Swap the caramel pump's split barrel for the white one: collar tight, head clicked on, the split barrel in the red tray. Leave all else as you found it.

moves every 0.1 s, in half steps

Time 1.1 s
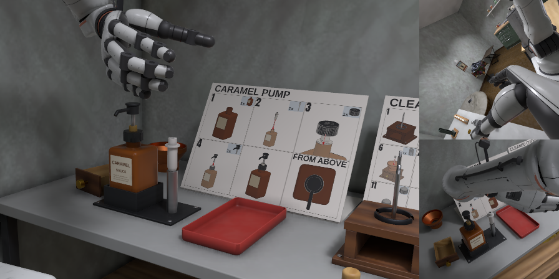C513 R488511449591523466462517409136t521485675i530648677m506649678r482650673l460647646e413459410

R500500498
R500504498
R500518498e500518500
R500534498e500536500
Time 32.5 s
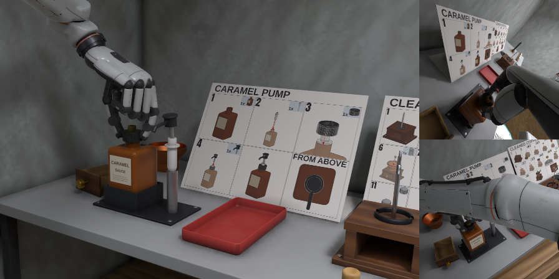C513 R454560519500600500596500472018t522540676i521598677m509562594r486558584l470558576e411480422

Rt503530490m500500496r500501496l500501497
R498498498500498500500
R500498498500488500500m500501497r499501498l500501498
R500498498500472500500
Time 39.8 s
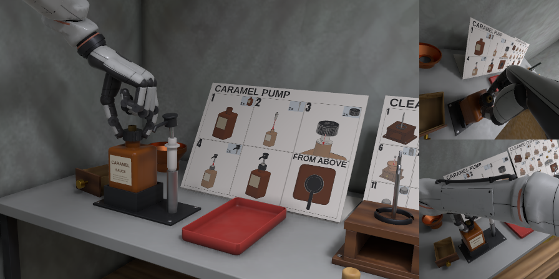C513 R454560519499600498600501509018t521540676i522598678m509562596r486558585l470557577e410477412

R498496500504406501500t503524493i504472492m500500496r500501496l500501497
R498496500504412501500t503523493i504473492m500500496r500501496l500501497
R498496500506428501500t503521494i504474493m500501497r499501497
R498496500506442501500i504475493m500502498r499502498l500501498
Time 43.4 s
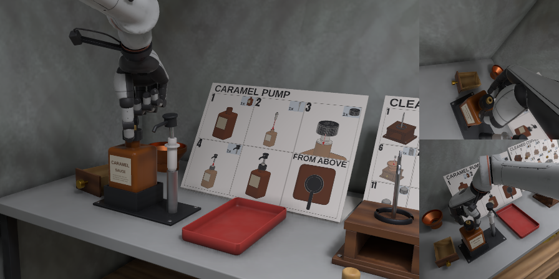C513 R454559520498600499504501600034t521528677i521605678m509562604r486558590l469556581e411475400

R500496498503548497500r500500503l501500502
R498496498501546496500r500499502l501500502
R498498498501546496500r500499502l500500502
R500498500501546496500l500499502
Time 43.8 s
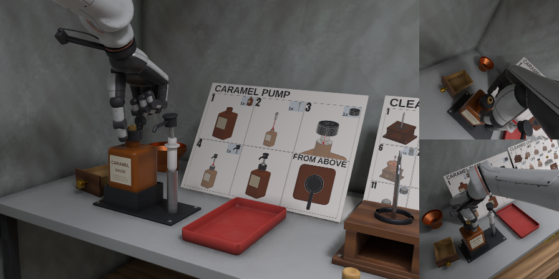C513 R454559520499600499539501592034t521528677i521605678m509562605r486557593l470556584e408475394

R500496500500548498500
R500496500500548498500
R500498500501548496500
R500498500498554498500
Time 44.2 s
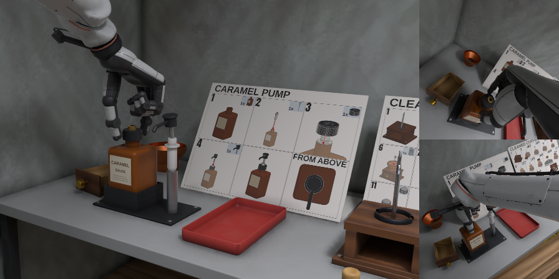C513 R454559520499600500569501572034t521528677i521605678m509562605r486557594l469555585e408475394

R502498500498564498500
R502498500498572498500
R502498500498582498500
R502498500498592498500
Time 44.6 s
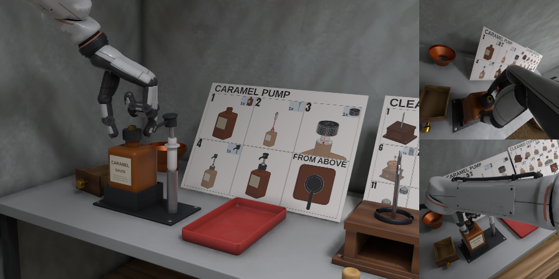C513 R454559519498600501598502522034t521528677i521605678m509562605r486557594l469555585e409476404

R502500500497598497500
R502500500497598497500t500503500i500496500
R502500502497596497500t500505500i500494500
R502500500496590499500t500505500i500494500
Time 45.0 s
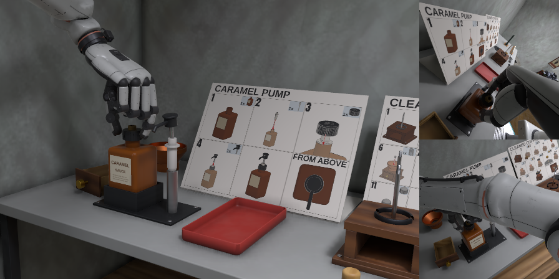C513 R454559520499600501591501459029t521531677i521602678m509562605r486557594l469555585e411481426

R502502498498564500500t500504500i500498500
R502502498498534500500t500504500
R500500498498516500500t500504500
R502498498t500502500i500494499
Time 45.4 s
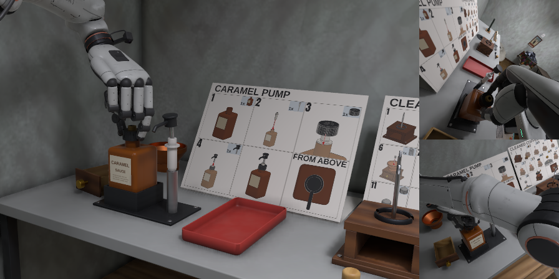C513 R454559520500600500573500431023t521537677i521601679m509562605r486557594l469555585e413486437

R502498498500484500500t501511497i502484496m500500498r500500497l501501497
R500496498500458500500t502522494i503473493m500499495r500500496l501501496
R500496498500432500500t503530490i505466489r500500496
R500494500500414500500t503530490m500500495r500500496l501501496
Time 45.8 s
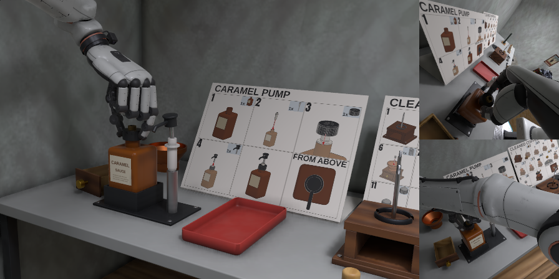C513 R454559519499600498593500462018t521539676i521597678m509561600r486557589l470556581e412482429

R500494500502406498500t503531490i505466489m500500495r500500496
R500494500504402499500t503530490m500500496r500501496l501501497
R500494500504402501500t504528491i505468490m500500496r500501496l500501497
R500494500504406501500t504526492i505471491m500500496r499501496l500501497
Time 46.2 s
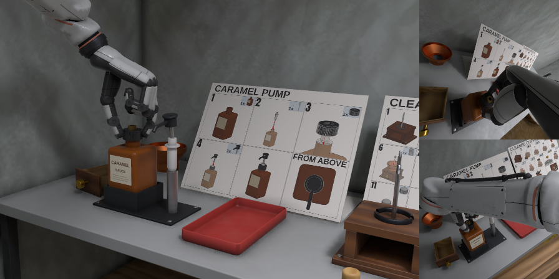C513 R455559519499600497594502534019t520539676i521597678m510562594r486558584l470558576e410476407

R498494500504412501500t504524493i505473492m500500496r499501496l500501497
R498494502504426501500t503523494i504474493m500501497l500501497
R498494502506440501500t504522494m500502498r500502498
R500494500506448501500i504475494m500502498r500502498l500501498
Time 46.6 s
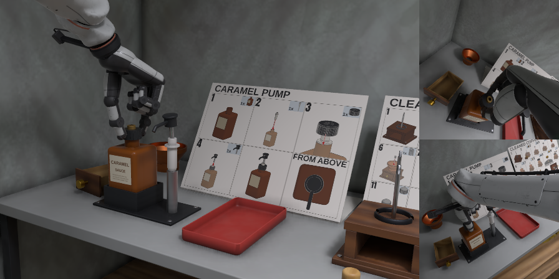C513 R454559520500600498564502577020t520538676i521597678m510563590r486559581l469559573e409475396

R500496498504450501500t504521494i504478494
R500496500502452500500t503520495i503479495r499502499
R500496500502454500500t503518495i502481495
R500498498502454502500t503517496i502483496
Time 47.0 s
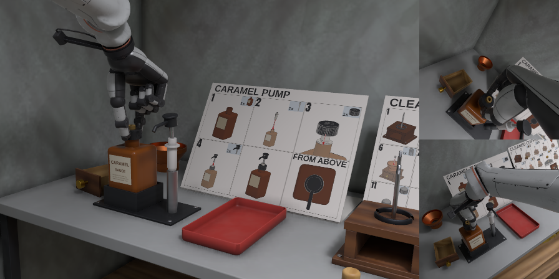C513 R454559520501600499532501595021t521537676i521596678m510564589r485561579l469560572e408475394

R500498498502454502500t503516496i502484496
R500498500502454502500t502515496i502485496
R500498500500450502500
R498498500500448502500t503517496
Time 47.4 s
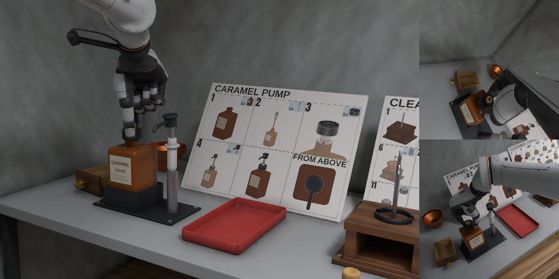C513 R454559520501600499495501600022t521536676i521596678m510564589r485561579l469560572e411475399

R498498500502448502500t503520495i503482495
R498498498502444502500t503524494i504479495
R500498498500434502500
R498500498498426502500i503479494
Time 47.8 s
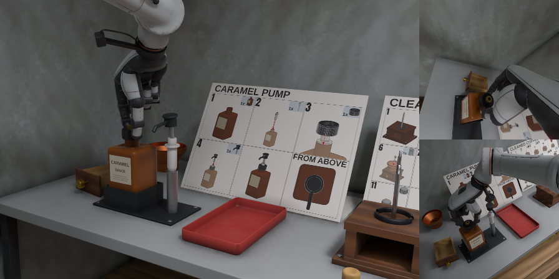C513 R454559520501600500458500591021t521537676i522596678m510564589r485561579l469560572e417477407

R498500498498420502500t502521494i502480494
R498500498497414503500t502519495i502482495
R498500498495418503500t503518496i503483496
R498500500495448503500
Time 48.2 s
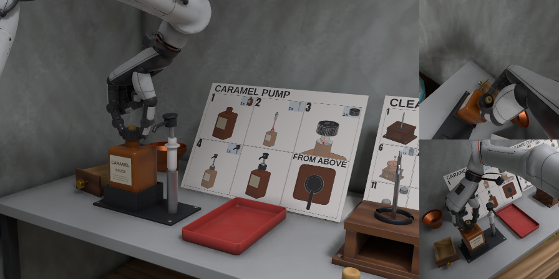C513 R454558520501600501413500549022t522536676i521595678m510564589r485561579l469560572e428482423

Rt502518496
hold
Rt500518496i502485496
Rt500513497i501490497
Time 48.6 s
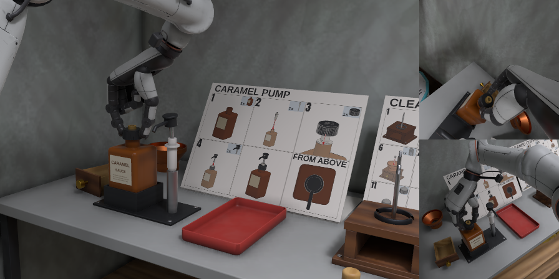C513 R454558520500600500410500543022t522536677i522595678m510564589r485561579l469560572e430484426

R497500495498504500500t500504499i500497499
R497500497500506500500t500499500i500501500
R497500497500506500500t501499500i500502500
R499500496498516500500t501500500i500502500
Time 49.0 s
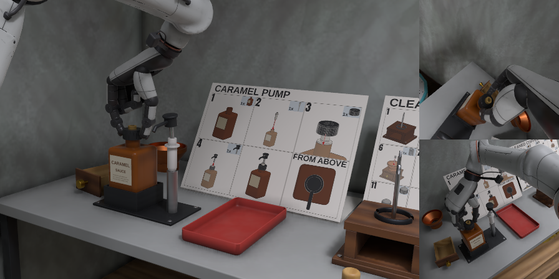C513 R454558520500600500412500547026t521532677i521596678m510564589r485561579l469560572e429484425

R499500496498548500500t501499500i500503500
R499498496500576498500t501495500i500507501m500499503r500499502l500499502
R499496496502586498500t500494500m500499508r500497505l500499504
R501496496502582498500t500497500i500504500m499499508r500497509l501497508
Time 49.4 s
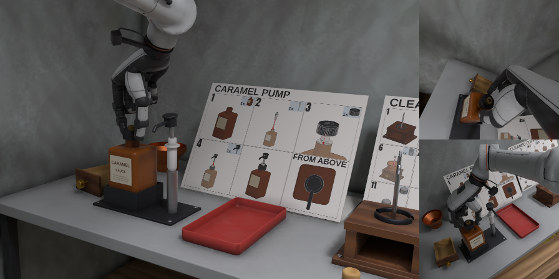C513 R454559520499600498448501585034t522527677i521603678m509563595r486559583l468559575e421478413

R500498498503576497500t499500500m499500509r500500506l501498504
R500498498505566497500i500501500m500500508r500500505l502497505
R501496496505560497500m500499505l501498504
R499496496503558497500m500500503r500500503
